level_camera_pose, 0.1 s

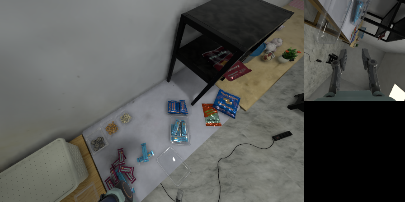R 151 695 -221, 43 22 88, -26 -90 35, 36. Base. Camera 798, 0 91 42, 100 0 0
R538674195543522588474410535036 B500500500

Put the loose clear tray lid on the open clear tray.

R541674189547507588492401512036
